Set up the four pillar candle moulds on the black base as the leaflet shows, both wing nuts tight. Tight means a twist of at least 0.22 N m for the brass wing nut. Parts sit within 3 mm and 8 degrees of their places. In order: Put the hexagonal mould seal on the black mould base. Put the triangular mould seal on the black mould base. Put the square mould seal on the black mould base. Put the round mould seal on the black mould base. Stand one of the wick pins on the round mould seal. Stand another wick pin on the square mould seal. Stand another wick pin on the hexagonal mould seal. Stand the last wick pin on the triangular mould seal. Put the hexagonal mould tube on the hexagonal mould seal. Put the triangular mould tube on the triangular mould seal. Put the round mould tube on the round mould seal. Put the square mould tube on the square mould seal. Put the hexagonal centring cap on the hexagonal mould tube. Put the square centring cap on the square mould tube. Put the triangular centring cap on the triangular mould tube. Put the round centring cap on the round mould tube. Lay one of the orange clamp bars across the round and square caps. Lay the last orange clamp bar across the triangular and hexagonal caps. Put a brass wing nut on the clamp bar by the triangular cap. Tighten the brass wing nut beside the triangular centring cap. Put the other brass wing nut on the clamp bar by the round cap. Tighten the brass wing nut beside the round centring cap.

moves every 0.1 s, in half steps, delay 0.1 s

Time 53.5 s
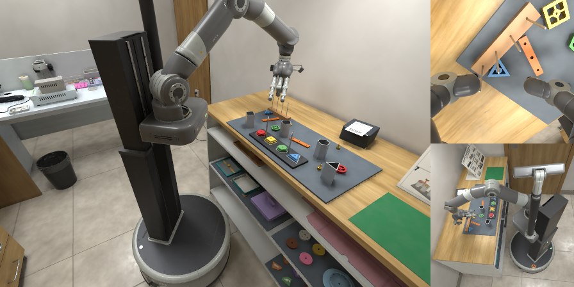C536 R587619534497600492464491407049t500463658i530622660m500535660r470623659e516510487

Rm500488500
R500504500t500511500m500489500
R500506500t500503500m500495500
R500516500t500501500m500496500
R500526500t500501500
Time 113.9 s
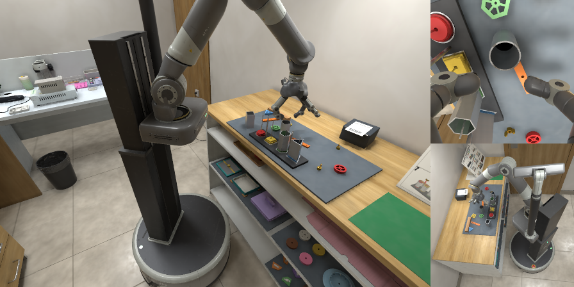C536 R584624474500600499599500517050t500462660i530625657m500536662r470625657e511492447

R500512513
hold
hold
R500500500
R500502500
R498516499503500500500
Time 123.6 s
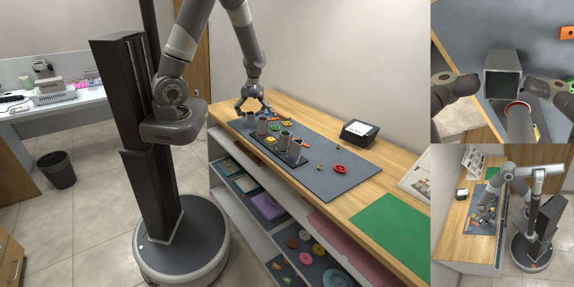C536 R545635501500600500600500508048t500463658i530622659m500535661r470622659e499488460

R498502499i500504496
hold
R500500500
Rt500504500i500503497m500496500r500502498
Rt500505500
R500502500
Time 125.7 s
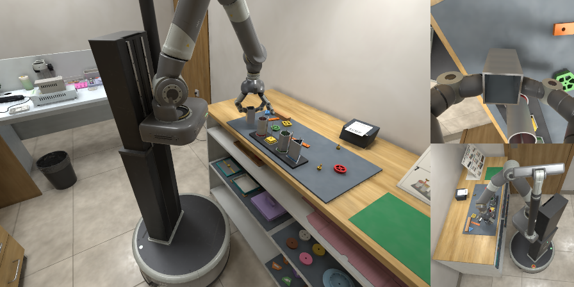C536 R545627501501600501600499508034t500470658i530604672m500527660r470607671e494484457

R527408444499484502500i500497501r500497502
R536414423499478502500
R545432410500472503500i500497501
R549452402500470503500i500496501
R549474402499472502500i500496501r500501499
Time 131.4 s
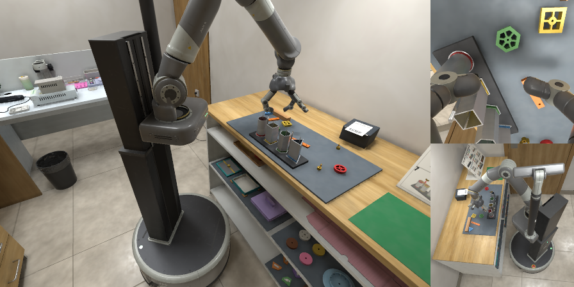C536 R576624487500600499600500507048t500463658i530624657m500535660r470623659e507491455

R505578512501504496500
R500554503503502497500
R500532497
R500514497
Re504500493
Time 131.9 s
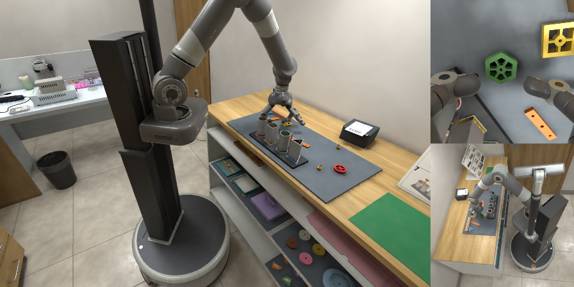C536 R577641491501600499600499500048t500463658i530624657m500535660r470623659e518499461

hold
hold
R498512499500498500500r500502498
R498522499t500502500i500499501m500496499r500501499
R498522499i500501500m500498500r500502498
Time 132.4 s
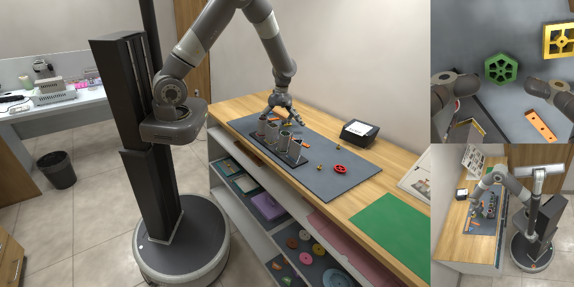C536 R577643491501600500600499501048t500463658i530624657m500535660r470622659e519500460

R498518499t500502499i500499501m500496499r500502498
R498512499t500500499i500501500m500501500r500503497
R500508500m500501500r500505496
R500504500
Rr500503497
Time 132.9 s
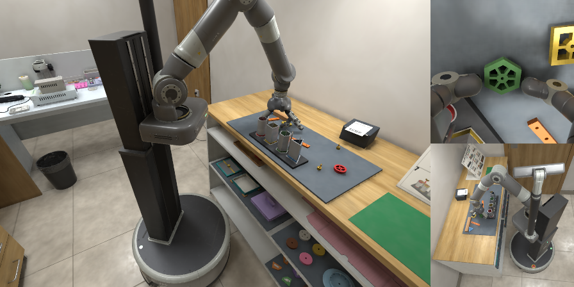C536 R577647491501600500600499501044t500465658i530625657m500533660r470622660e521502461

hold
R500500500
Rt500503500m500496500
Rm500495500
R500502500t500505500
Rt500506500m500495500
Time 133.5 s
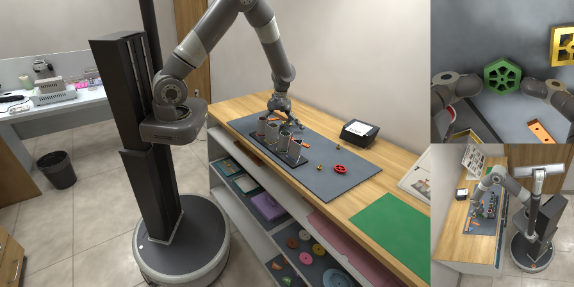C536 R577648491501600500600499501041t500466658i530624658m500530660r470625657e521502461

Rm500495500
Rt500499500m500499500
Rt500501499i500499500m500496498r500498502
Rt500502499i500497502m500496498r500493506
Rt500503499i500496503m500495499r500493506
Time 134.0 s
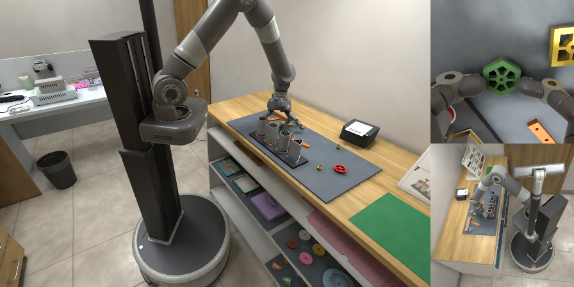C536 R577648491502600500600498501035t500469658i530623659m500527660r470624657e521502461

R500498500t500504499i500498501r500493506
Rt500505498i500499500m500494498r500493506
Ri500500499m500492497r500494505
Rt500506498i500501500m500491497r500497502
Ri500501499m500490496r500498501
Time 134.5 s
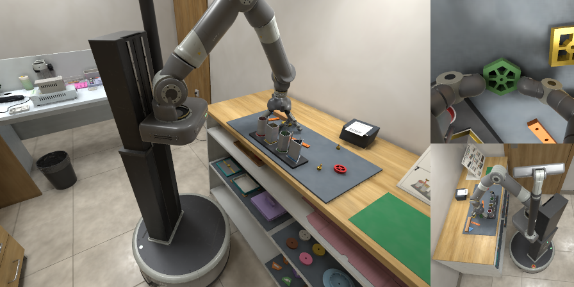C536 R577648491501600500600499501035t500469658i530610668m500527660r470614666e521502461

Rt500507497i500500499r500498501
R498498499i500496502m500489496r500494504
R498490499i500492505r500492505
R500476500i500492505r500493504
R500454497500498500500i500492504r500495503
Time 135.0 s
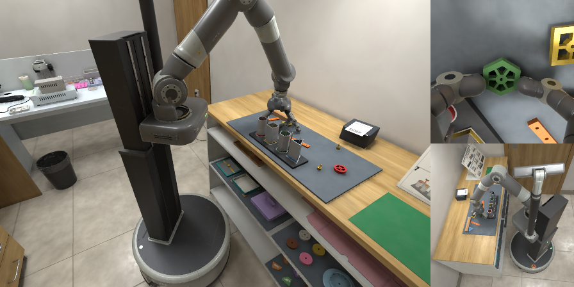C536 R577647491501600500600499501034t500469658i530607670m500527660r470607671e521502461

R501436490500496500500r500496502
R500418472502492501500i500496502r500496502
R500408450502488501500i500495502
R499408426499482502500r500497501
R499416408499476502500
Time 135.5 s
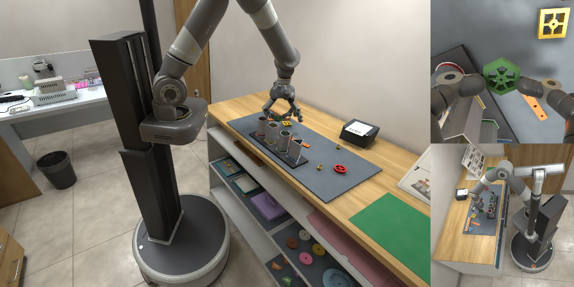C536 R577628485502600500600498507034t500469658i530597675m500527660r470600674e510492454

R501432393499472502500r500497501
R501452388499470502500r500497501
R501474388499470502500
R501490391499472502500
R500498403499476502500
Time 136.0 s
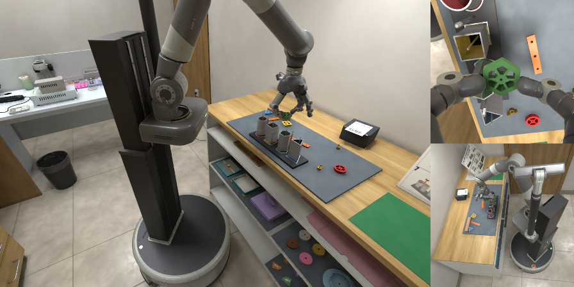C536 R577612457502600500594498534034t500469658i530595676m500527660r470595676e497485441

R499500423498480499500
R499504449498486499500
R500508469499492502500
R502508486499496502500
hold
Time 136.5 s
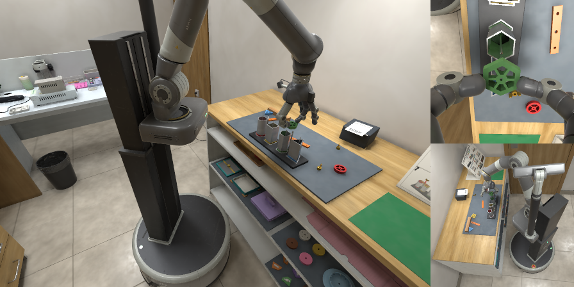C536 R577612438502600501587498549034t500469658i530595676m500527660r470595676e496485435

hold
hold
hold
R498502506
R494502513500502497500
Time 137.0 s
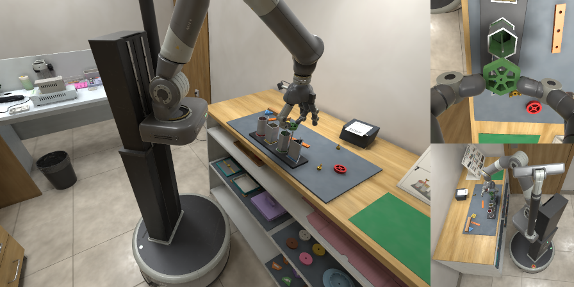C536 R577613438502600500587499550034t500469658i530595676m500527660r470595676e497485435

R490506518
R489508519
R493512515500502500500
R497514510
R498512506
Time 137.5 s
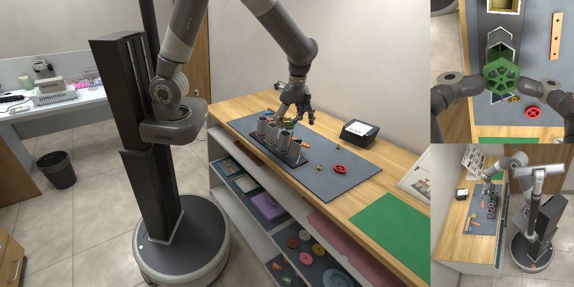C536 R575615442503600500587497549034t500469658i530595676m500527660r470595676e496484437

R499510502
R498510499501500498500
R500512500
R500514500
R500514500
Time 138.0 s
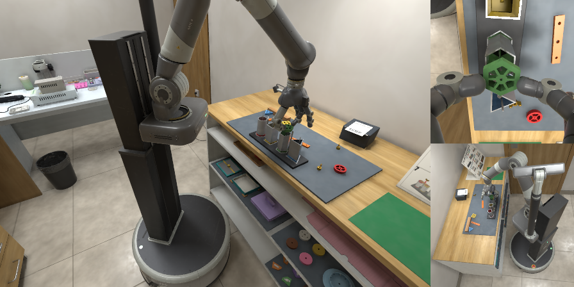C536 R575618443503600500588497548034t500469658i530595676m500527660r470595676e497485437

R497514503
R495514506
R496512505
R499510502
R500508500
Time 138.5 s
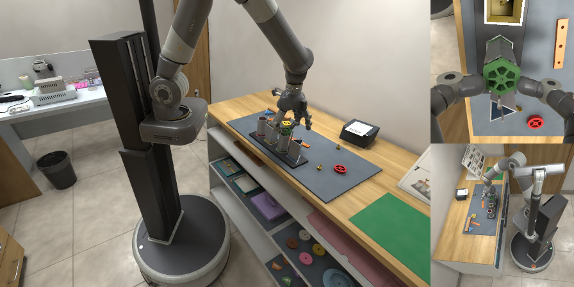C536 R574622444503600500588497548034t500469658i530595676m500527660r470595676e500486437

R500508500
hold
hold
hold
R498502499t500504499m500494498
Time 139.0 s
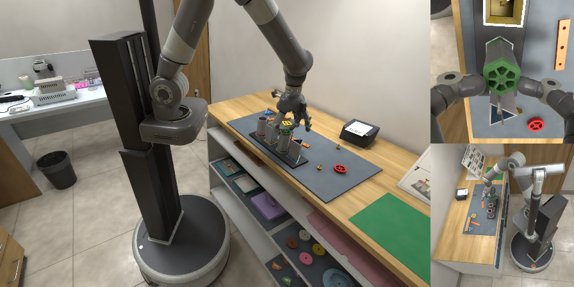C536 R574624444503600500588497548034t500469658i530595676m500527660r470595676e501486436

Rt500500499m500499500
Rt500498500m500502500
Rt500497500m500503500
R500498500t500495500m500505500
Rt500496500i500512494m500505500r500512494
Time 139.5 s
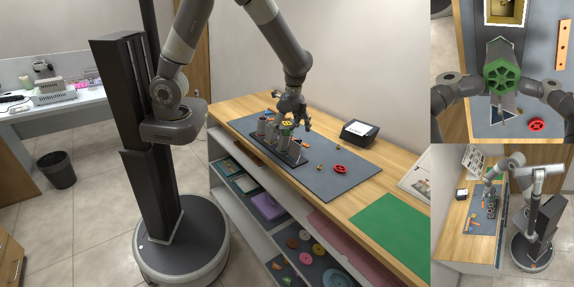C536 R574624443503600500588497548037t500468658i530595676m500528661r470595676e501486436

Rt500498500i500517491r500520489
Ri500517490r500520488
Ri500516489r500516489
R502492501i500513490r500511492
R502482504i500510492r500507494
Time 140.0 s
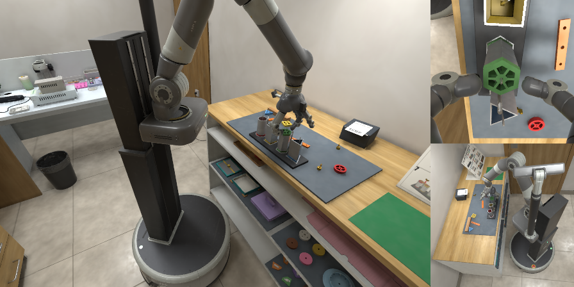C536 R574624444503600500588497548045t500464658i530614665m500533661r470617663e500486436

R506474518500502500500m500500499
R513472534500506500500r500503497
R522484555499510502500
R528496576500512503500i500501499r500504496
R533502594502514501500
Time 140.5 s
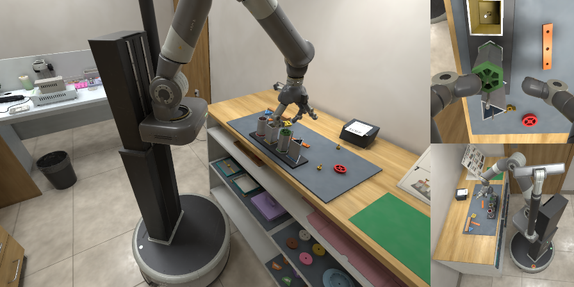C536 R577618451503600500590497544045t500464658i530624658m500533660r470622660e500486439

R537506602500516500500
R537518608500518500500
R539536609500518500500
R539558606500516500500
R537574599501516498500
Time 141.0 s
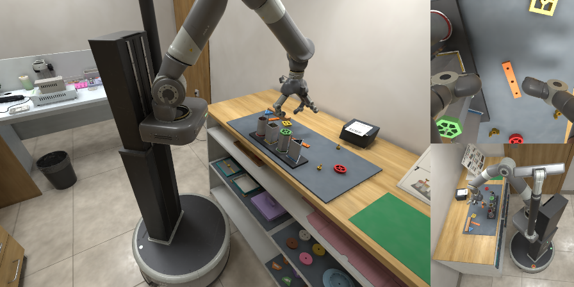C536 R587622479501600499596499529045t500464658i530625657m500533660r470622660e513494451

R531576587501514498500
R526568569501510498500
R518548544503506497500
R511528525503504497500
R505510510
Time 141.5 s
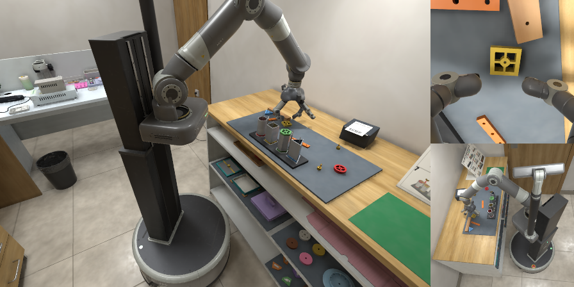C536 R595641501501600499598500518045t500464658i530625657m500533660r470622660e527509464

R500502503
hold
hold
R498504499t500501500m500499500r500503497
R497510497502500501500i500499501m500497499r500502498
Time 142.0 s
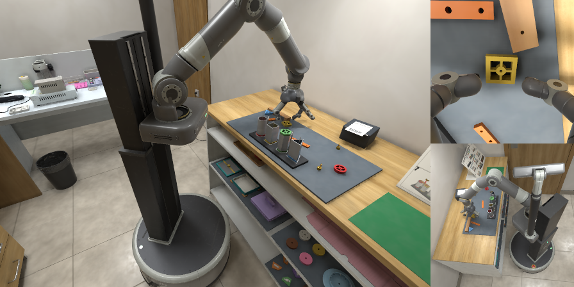C536 R595642502502600500599499517045t500464658i530625657m500533660r470622660e528510465

R498512499i500501500m500499500r500503497
R500514500t500502499i500499501m500497499r500503497
R500514500t500501500i500501500m500501501r500505496
R498514499r500503497
R498512499r500504496
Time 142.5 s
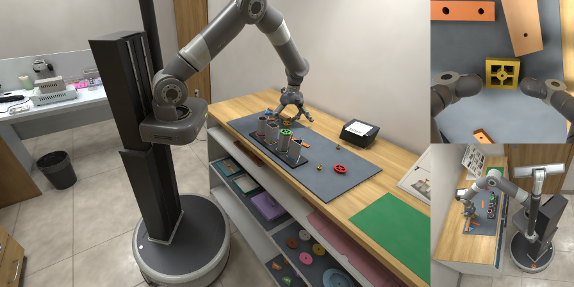C536 R595645502501600500599499517041t500466658i530625657m500531659r470621660e529511465

R500508500i500499501r500502498
R500504500r500501499
hold
R500500500
hold
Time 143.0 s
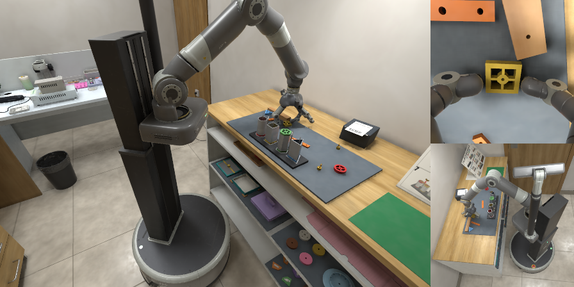C536 R595647502501600500599499517042t500466658i530624657m500532660r470624657e530512466

Rt500505500m500496500
Rt500506500m500495500
R500502500m500495500
Rt500504500m500495500
R500498500t500498500m500499500
Rt500500499i500499501m500496498r500498501
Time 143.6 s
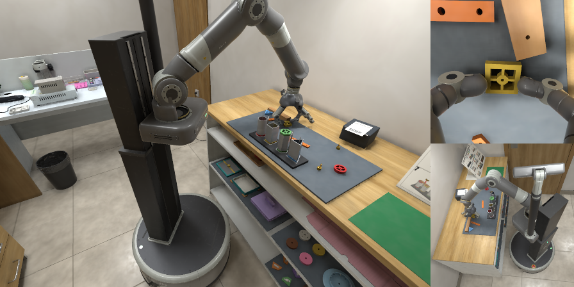C536 R595648502501600500599499517033t500471658i530624657m500527660r470624657e530513466

Rt500503498i500496504m500493497r500493506
Rt500506498i500491507m500490496r500492506
Ri500491507r500492506
Rt500507497i500492506r500492506
R498492499i500492505m500490496r500492505
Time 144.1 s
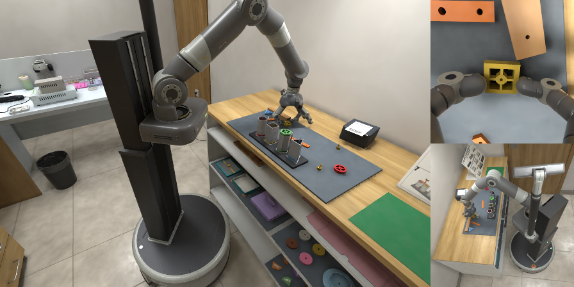C536 R595647502501600500599499517033t500470658i530616664m500526660r470616663e530512466

R497480497i500492505r500492505
R493460489501498498500i500492505r500492505
R488442477500496500500i500492505r500493504
R477426459500492500500i500492505r500493504
R468416444500488500500i500493504r500493504
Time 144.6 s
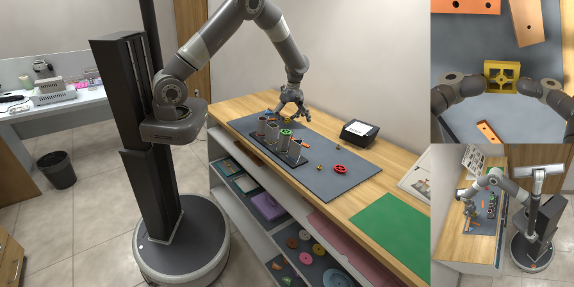C536 R593639500502600501598498518033t500470658i530605672m500526660r470604671e526507463

R457414427499486502500
R449418415499484502500r500494503
R448432409499482502500
R447448408499482504500
R448468409499482504500
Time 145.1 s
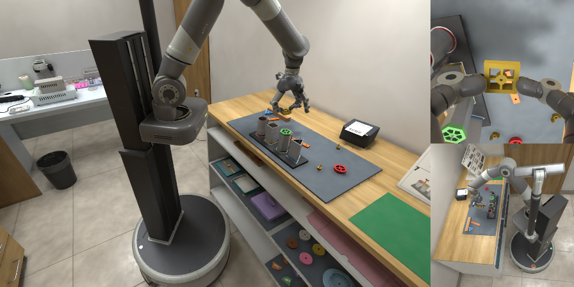C536 R582617479503600501595497532033t500470658i530598675m500526660r470595676e506489449

R450486413499482502500
R457496427499484502500
R465500442497488503500
R477500459499492502500
R487500476
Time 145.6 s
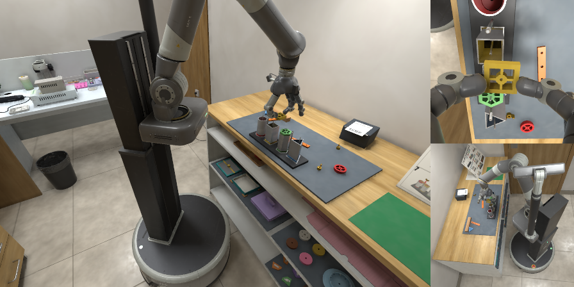C536 R569613458502600501588498547033t500470658i530598675m500526660r470595676e492482442

R493500489
R498502496499500502500
R500500500
R500498500499500502500
hold
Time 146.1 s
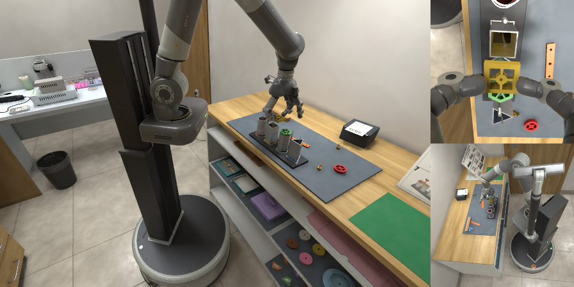C536 R567613455501600501588498548033t500470658i530598675m500526660r470595676e490482441

hold
R497502510
R492504519
R491508526
R491510526500500503500
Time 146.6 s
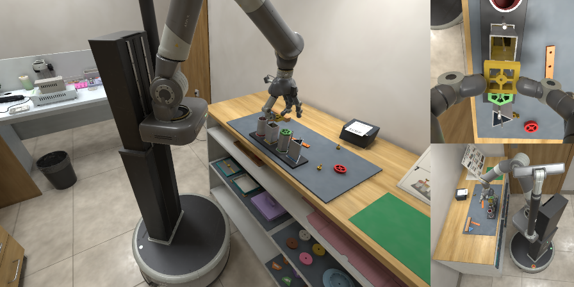C536 R566613457501600500588499548033t500470658i530598675m500526660r470595676e490482442

R493512520
R496512515
R496512507
R499510502
R500510500
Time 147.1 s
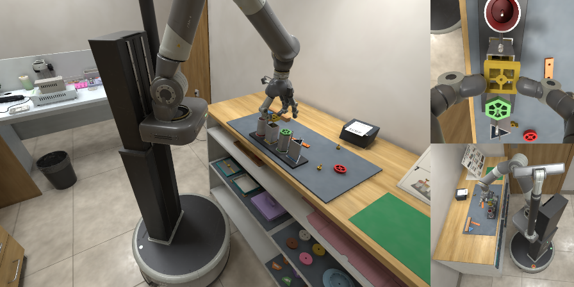C536 R565616462500600500588500548033t500470658i530598675m500526660r470595676e492483443

R500512500
R500514500
R498514499
R500514494
R499514492
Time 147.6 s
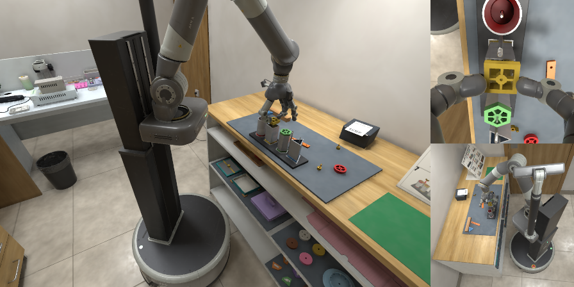C536 R565620462499600500588500548033t500470658i530598675m500526660r470595676e495484443

R500512494
R500510497
R500508500
R500508500
hold
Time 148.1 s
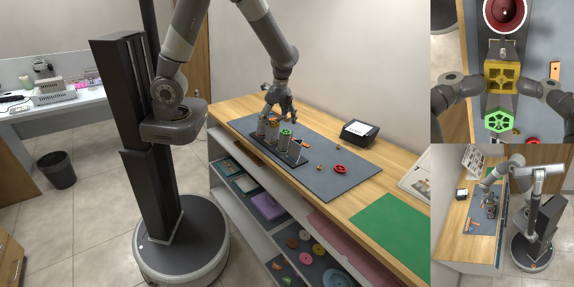C536 R565623461500600500588500548033t500470658i530598675m500526660r470595676e497484443

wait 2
R500502500t500505498i500499500m500492498
Rt500502499m500497499
Rt500499500i500501500m500501500
R500500500t500497500i500501500m500502500
Rt500496500m500504500
Rt500496500i500503498m500505500r500504498
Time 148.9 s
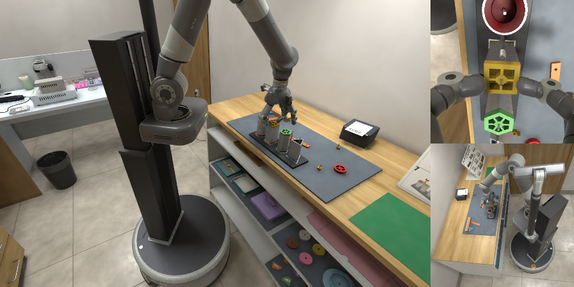C536 R565624461500600500588500548034t500469658i530598675m500527660r470595676e497485443

Ri500514492m500504500r500515492
Ri500520487r500520489
R500498500t500498500i500518487m500503500r500519488
R499488504500498500500t500498500r500514490
R502474513500494500500i500508494r500510492
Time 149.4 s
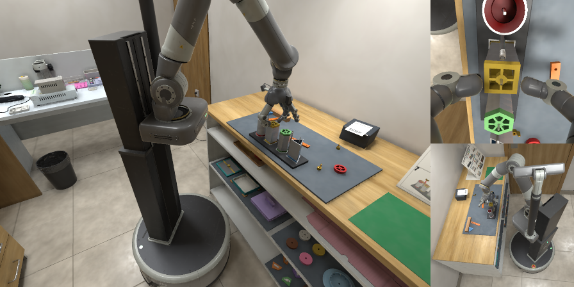C536 R565624461500600500588500548043t500466658i530616664m500532660r470614666e497485443

R506460534500484500500i500505496
R508454559500472500500r500504497
R512466588500458500500i500501499
R516484611500448500500
R520498622500444500500
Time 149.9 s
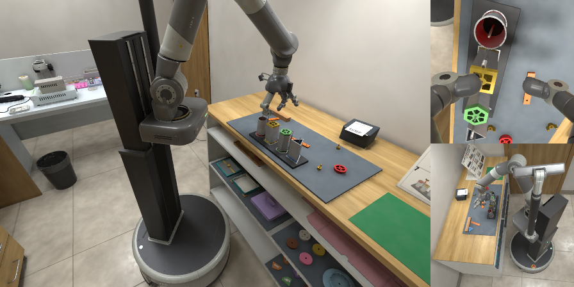C536 R566614474500600500575500566046t500464658i530624657m500534660r470625657e494483445

R521504627501440498500
R518518628501440498500
R518538628503440500500
R521566627503440500500
R520586625501442498500
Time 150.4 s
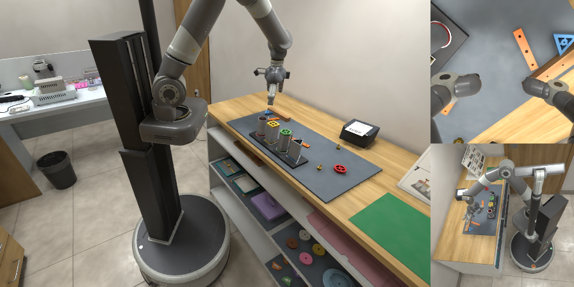C536 R571618509499600500527500596046t500464658i530624657m500534660r470625657e510493455

R515592609503450497500
R512584591504458498500
R508560562504470498500
R506536536503482497500
R503516515
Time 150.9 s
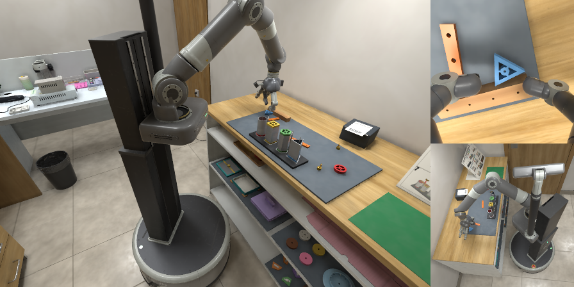C536 R575640536498600501483499599046t500464658i530624657m500534660r470625657e528513471

hold
hold
hold
R501512498500498500500
R503522497
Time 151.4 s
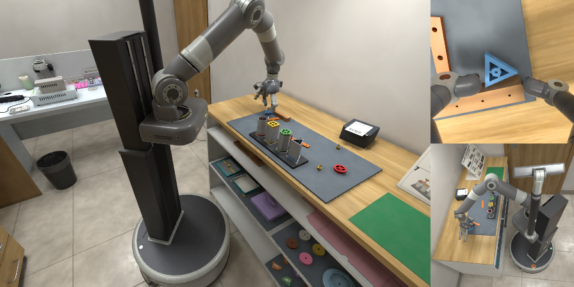C536 R576642538500600501480499598046t500464658i530624657m500534660r470625657e529515473

R500522497500498500500
R498516499
R498512499
R501510498
hold
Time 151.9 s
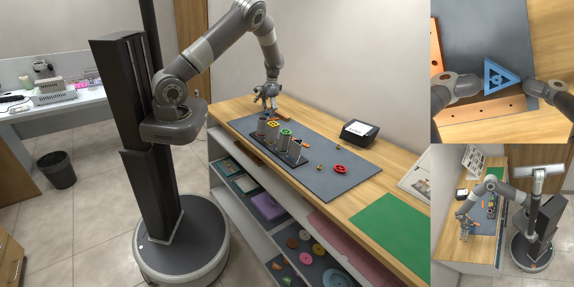C536 R576647538500600501478499598046t500464658i530624657m500534660r470625657e531517474

hold
hold
R500502500t500504500m500495500
hold
R500500500t500503500m500495500
Rt500506500m500495500
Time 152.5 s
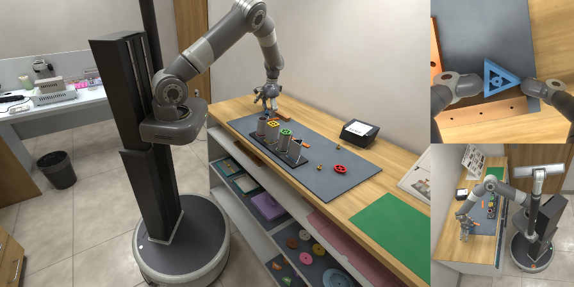C536 R576648538500600501478499598041t500466658i530624657m500530660r470625657e531518474

R500498500m500495500
Rt500501499m500498499
Rt500502498i500496503m500494497r500497502
Ri500493506r500495505
R498498499t500504498i500492506m500493497r500493506
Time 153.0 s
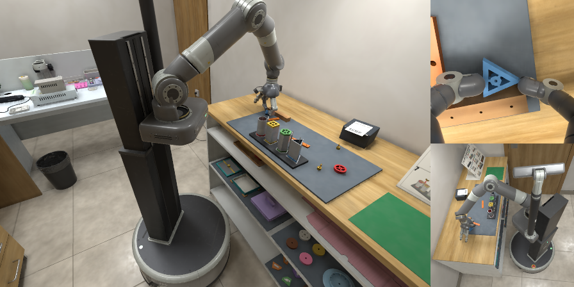C536 R576648538500600501478499598036t500468658i530623658m500528660r470624658e531518474

R498488499t500505498i500492506r500492506
R501474496500502500500i500492506m500492497r500492506
R501452483500506500500t500506498i500492505m500491497r500492506
R503432466500510500500i500492505m500490497r500492505
R505414441500518500500t500507497i500492505m500489496r500492505
